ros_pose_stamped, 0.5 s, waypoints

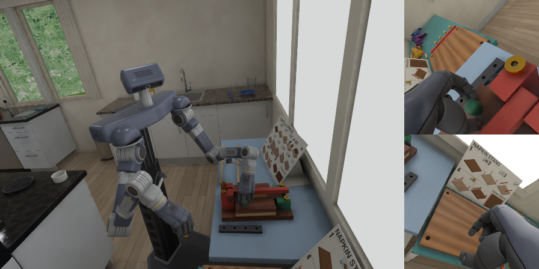R 414 -359 243, 0 0 -100, 99 17 0, 18, tips 15 24 125, 16 69 125, 7 44 74, -10 40 66, -22 39 59. L 506 6 93, 0 0 -100, -12 99 0, 29, tips 15 -25 125, 24 -69 126, 7 -70 125, -10 -40 66, -21 -39 60. Base. Camera 820 -789 887, -48 76 -43, 87 47 -13
right_pose: {position: {x: 0.4135, y: -0.3587, z: 0.2426}, orientation: {x: 0.643, y: 0.766, z: -0.001, w: 0.001}}
right_gripper: {position: 0.0178}
right_thumb: {thumb_x: 0.0150, thumb_y: 0.0236, thumb_z: 0.1248}
right_index: {index_x: 0.0156, index_y: 0.0691, index_z: 0.1254}
right_middle: {middle_x: 0.0066, middle_y: 0.0438, middle_z: 0.0738}
right_ring: {ring_x: -0.0099, ring_y: 0.0400, ring_z: 0.0657}
right_little: {little_x: -0.0216, little_y: 0.0391, little_z: 0.0590}
left_pose: {position: {x: 0.5062, y: 0.0060, z: 0.0931}, orientation: {x: 0.063, y: -0.998, z: -0.002, w: 0.001}}
left_gripper: {position: 0.0295}
left_thumb: {thumb_x: 0.0153, thumb_y: -0.0248, thumb_z: 0.1246}
left_index: {index_x: 0.0239, index_y: -0.0685, index_z: 0.1258}
left_middle: {middle_x: 0.0066, middle_y: -0.0700, middle_z: 0.1255}
left_ring: {ring_x: -0.0098, ring_y: -0.0401, ring_z: 0.0659}
left_little: {little_x: -0.0209, little_y: -0.0389, little_z: 0.0598}
base: {forward: 0.0000, left: 0.0000, turn_left: 0.000}

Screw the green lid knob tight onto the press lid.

right_pose: {position: {x: 0.4139, y: -0.3596, z: 0.2421}, orientation: {x: 0.643, y: 0.766, z: -0.001, w: 0.001}}
right_gripper: {position: 0.0177}
right_thumb: {thumb_x: 0.0152, thumb_y: 0.0228, thumb_z: 0.1248}
right_index: {index_x: 0.0155, index_y: 0.0690, index_z: 0.1254}
right_middle: {middle_x: 0.0065, middle_y: 0.0439, middle_z: 0.0739}
right_ring: {ring_x: -0.0099, ring_y: 0.0399, ring_z: 0.0657}
right_little: {little_x: -0.0214, little_y: 0.0391, little_z: 0.0590}
left_pose: {position: {x: 0.5044, y: 0.0050, z: 0.0928}, orientation: {x: 0.580, y: -0.815, z: -0.002, w: 0.003}}
left_gripper: {position: 0.0224}
left_thumb: {thumb_x: 0.0153, thumb_y: -0.0308, thumb_z: 0.1246}
left_index: {index_x: 0.0240, index_y: -0.0667, index_z: 0.1258}
left_middle: {middle_x: 0.0065, middle_y: -0.0686, middle_z: 0.1251}
left_ring: {ring_x: -0.0100, ring_y: -0.0405, ring_z: 0.0660}
left_little: {little_x: -0.0206, little_y: -0.0387, little_z: 0.0598}
base: {forward: 0.0001, left: -0.0001, turn_left: 0.000}
